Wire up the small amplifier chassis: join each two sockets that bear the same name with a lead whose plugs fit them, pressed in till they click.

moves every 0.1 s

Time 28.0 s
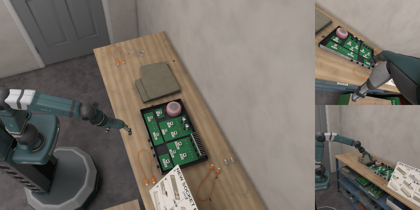C556 R445794405500600500600500495096t515488623i521606624m504606625e330723408

hold
Rm500498500
Ri498500500m500481499
Ri496500500m500456485
Ri495500500m501445462
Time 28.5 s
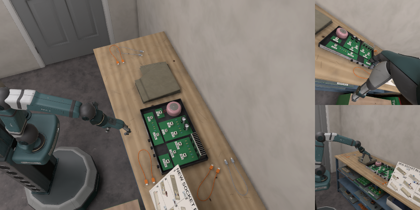C556 R445794405500600500600500495086t515488623i518605624m504573618e330723408

Rm502458456
Ri498500500m502482468
hold
Rm500499493
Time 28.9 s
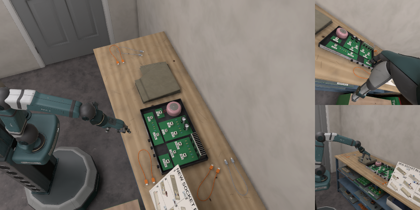C556 R445794405500600500600500495072t515488623i516605624m506544578e330723408

Rt500501500i499499500
R499502501501501500500t500511501i499489501m500500497
R497505502502502499500t500514501
R494509505504504499500t500514499i500486496
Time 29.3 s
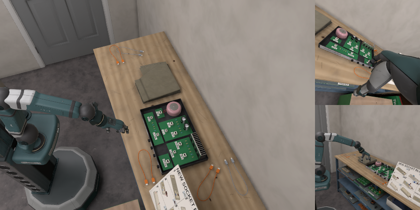C556 R444796406501600502600499493055t515499624i515595625m506544575e329723408

R492514508506507498500t500511493i500487489
R492515507506507498500t500513485i501486483
R493511505504505498500t500511485i501489487
R496506503502502499500t501511489i502490493
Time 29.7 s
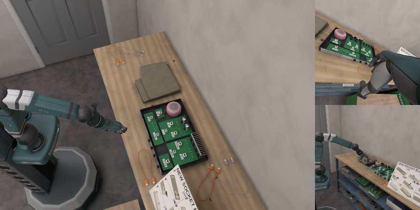C556 R441801409504600509599498485032t516514612i516578609m506544574e326723408

R499502502501501500500t500506496i500499499
Rt501512496i501491497m500500498
Rt500504499i500496500m500499500
Rt501502499
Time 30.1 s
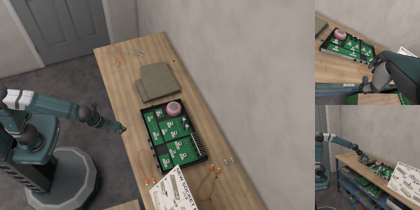C556 R441802409504599510599498484017t516524606i517569607m506543574e326723408

Rm500500501
hold
Rt500505499i501493498m500500499 B500500505
Rt500501500i500500499m500501500 B500500519
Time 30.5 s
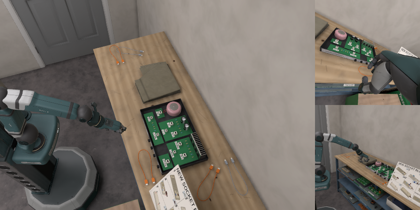C556 R441802410504599510599498484017t517524606i517569608m506543574e326723408

Ri500501500m500500501 B500500538
R500500501m500500501 B500500553
B500500561
B500500563
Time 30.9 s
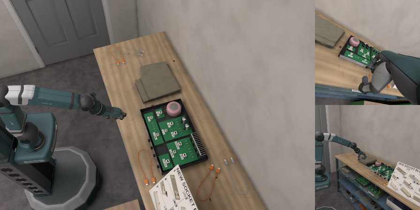C556 R439802433502599510600498501017t517524606i517569607m506544575e326723411

R499500500 B500500558
B500500546
R500500500 B500500530
R501500499 B501500510
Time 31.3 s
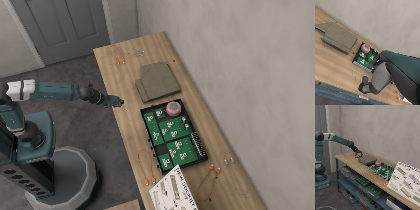C556 R435802449501599510599498513017t517524606i517569607m506544575e325723414

B510500489
B524499469
R503501500 B538498453
R503501499 B548498443
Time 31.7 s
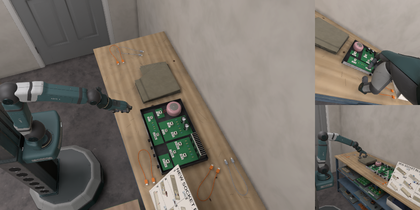C556 R450801437502599510600498503017t517524606i517569607m506544575e335723414

B552497439
B549497440
B541498451
B528499468
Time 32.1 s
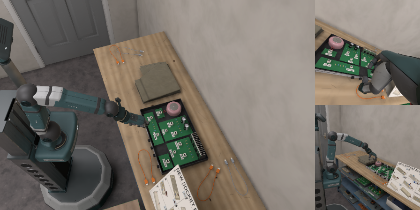C556 R473802416503599509599498486017t517524606i517569607m506544575e356723412

B513500485
R498499501
B500500499
B502500497
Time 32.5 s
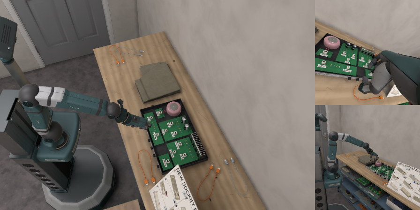C556 R474801414504599509599498485017t517524606i517569607m506544575e359723412

B504500495
B505500494
B505500493
B506500492
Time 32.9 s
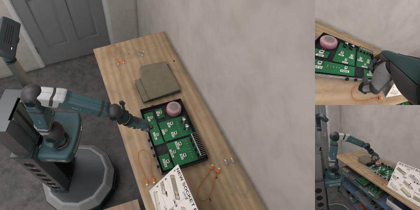C556 R476802411504599509599498483017t517524606i517569607m506544575e361723411

B507500491
B508500491
B509500490
B509500489
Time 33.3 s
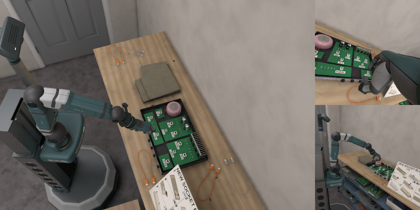C556 R479801408504599509598498481017t517524606i517569607m506544575e364723410

B510500488
B510500488
B510500487
B510499487
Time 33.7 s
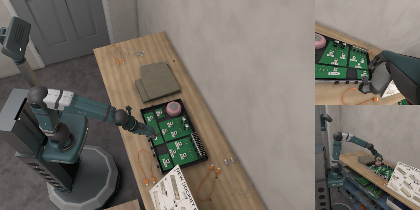C556 R484802402504599509597498477017t517524606i517569607m506544575e369723409

B511499487
B511500488
B511500488
B511500487
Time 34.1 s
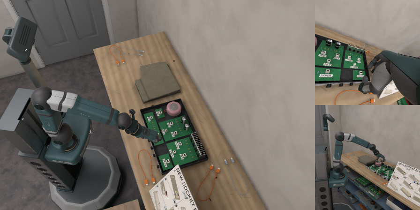C556 R488802397505599509596498473017t517524606i517569607m506544575e373723408

B510500487
B509500488
B509500489
B509500490
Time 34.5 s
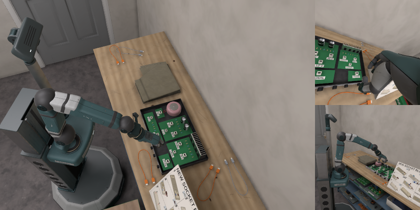C556 R491801390505599509595498470017t517524606i517569607m506544575e377723406

B508500491
B507500491
B507500492
B506500493
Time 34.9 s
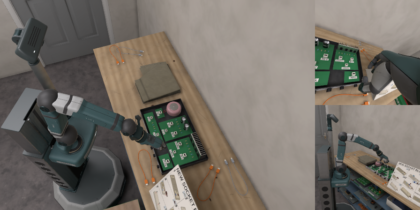C556 R494802386505599509594498467017t517524606i517569607m506544575e380723405

B505500494
B503500495
B502500497
B502500498
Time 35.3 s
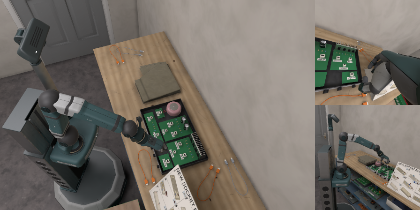C556 R495802384505599509594498466017t517524606i517569607m506544575e382723404

hold
hold
B501500499
B501500498
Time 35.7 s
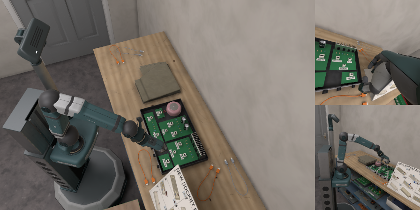C556 R495801384506599509594498466017t517524606i517569607m506544575e382723404

B502500497
B503500496
B504500496
B504500495
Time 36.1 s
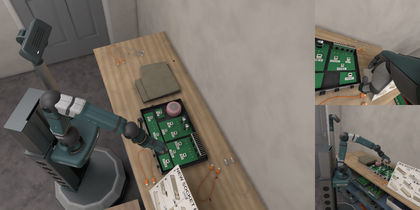C556 R496802382506599508594498465017t517524606i517569607m506544575e383723404

B505500495
B505500494
B505500494
B505500493
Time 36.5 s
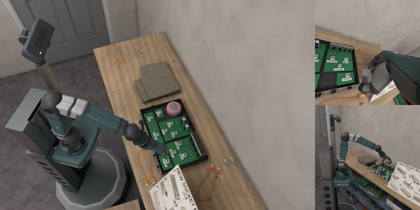C556 R498802379506599508593498463017t517524606i517569607m506544575e385723403

B505500494
B505500494
B505500494
B505500494
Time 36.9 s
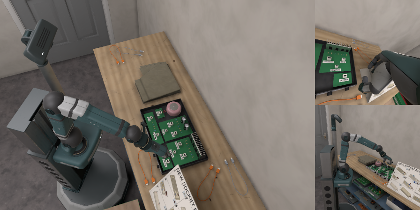C556 R499802376506599508592498461017t517524606i517569607m506544575e387723402

B505500495
B504500495
B503500495
B503500496
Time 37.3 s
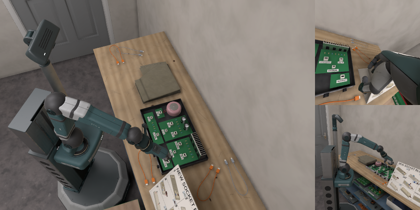C556 R501802373506599508592498460017t517524606i517569607m506544575e389723401

B503500497
hold
hold
B500500500
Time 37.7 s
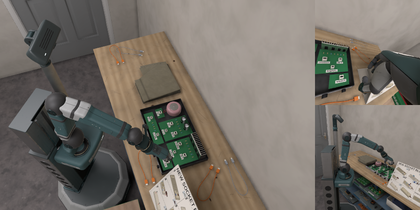C556 R501801373506599508591498459017t517524606i517569607m506544575e390723401

hold
hold
hold
R505502501
R511505502501500499500
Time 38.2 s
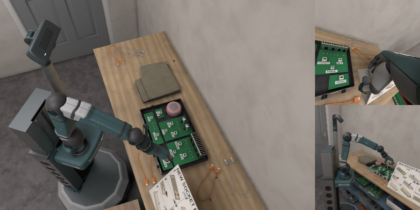C556 R502802373506599508591498460017t517524606i517569607m506544575e390723400

R521510505502500499500
R530513507503500499500
R539517509503501498500
R545520511504501497500
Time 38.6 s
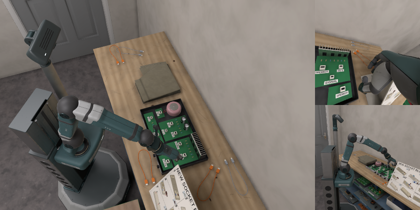C556 R516808376508599513591498459017t517524606i517569607m506544575e402725398

R548521511504501497500
R550522510504502498500
R550523508505503497500
R549523505505504497500
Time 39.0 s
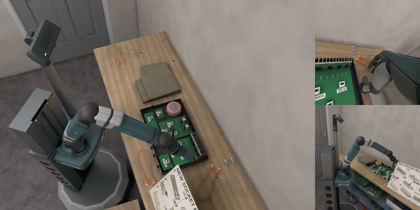C556 R538818380511598519590498455017t517524606i517569607m506544575e422733395

R548524501504504497500
R549525497504505497500
R548525493504506497500
R546525490504506497500
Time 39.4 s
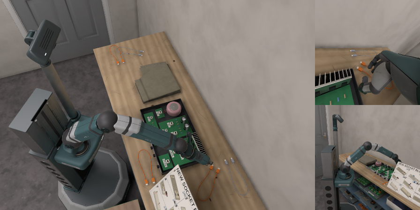C556 R559829378515596524586499449017t517524606i517569607m506544575e441746392

R543525487504506497500
R541523486504506498500
R536521487504505498500
R531518488503505498500
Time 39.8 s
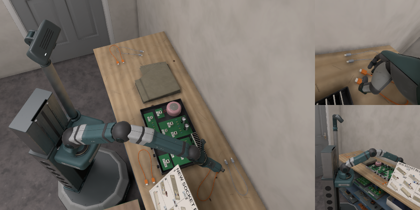C556 R575838373519594528582501442017t517524606i517569607m506544575e455764389

R522512491502503498500
R514507494501502498500
R507503497
hold
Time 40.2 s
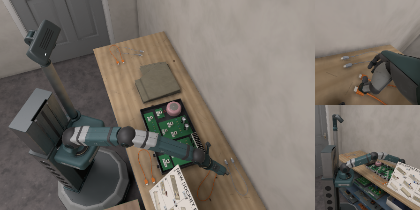C556 R581841371521593529580500440017t517524606i517569607m506544575e460774387

R500500499
hold
hold
hold
R500504499
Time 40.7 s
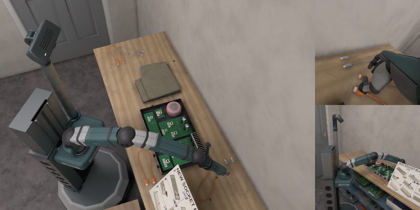C556 R581841371522593529580500440017t517524606i517569607m506544575e460774387

R501510498
R502515498
R503517498499499501500
R505513496
